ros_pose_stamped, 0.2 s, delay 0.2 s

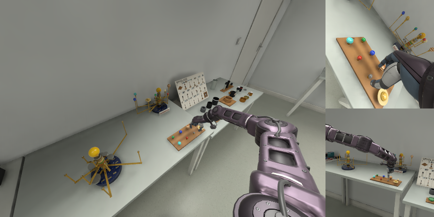R 502 -420 69, 1 1 -100, 78 62 1, 26, tips 12 12 104, 13 66 105, 5 36 62, -9 34 56, -18 33 50. Base. Camera 131 -36 638, 72 -29 -63, -38 -93 0
pose: {position: {x: 0.5018, y: -0.4204, z: 0.0691}, orientation: {x: 0.434, y: 0.901, z: 0.004, w: 0.001}}
gripper: {position: 0.0264}
thumb: {thumb_x: 0.0124, thumb_y: 0.0123, thumb_z: 0.1043}
index: {index_x: 0.0128, index_y: 0.0661, index_z: 0.1054}
middle: {middle_x: 0.0051, middle_y: 0.0364, middle_z: 0.0622}
ring: {ring_x: -0.0085, ring_y: 0.0338, ring_z: 0.0556}
little: {little_x: -0.0183, little_y: 0.0330, little_z: 0.0504}
base: {forward: 0.0000, left: 0.0000, turn_left: 0.000}

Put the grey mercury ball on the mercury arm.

pose: {position: {x: 0.5015, y: -0.4204, z: 0.0603}, orientation: {x: 0.434, y: 0.901, z: 0.003, w: 0.003}}
thumb: {thumb_x: 0.0123, thumb_y: 0.0124, thumb_z: 0.1043}
index: {index_x: 0.0128, index_y: 0.0656, index_z: 0.1055}
middle: {middle_x: 0.0050, middle_y: 0.0367, middle_z: 0.0618}
ring: {ring_x: -0.0086, ring_y: 0.0339, ring_z: 0.0559}
little: {little_x: -0.0179, little_y: 0.0326, little_z: 0.0500}
